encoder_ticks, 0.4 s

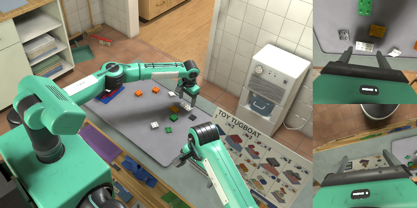R joints 101 65 -79 131 -72 103 -111, 405 -278 255, 0 0 -100, 0 100 0, 110. L joints 86 6 -97 36 94 -82 27, 801 100 55, 0 0 -100, 5 100 0, 75. Torso joints 599. Base. Camera -74 -566 1158, 49 50 -72, 72 -69 1
3196,2789,1153,3543,1225,3216,782,110,3031,2115,942,2462,3116,1113,2359,75,599,0,0,2048

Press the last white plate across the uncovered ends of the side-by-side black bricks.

3196,2789,1153,3543,1225,3216,782,110,3004,2106,944,2444,3103,1134,2352,75,599,0,0,2048
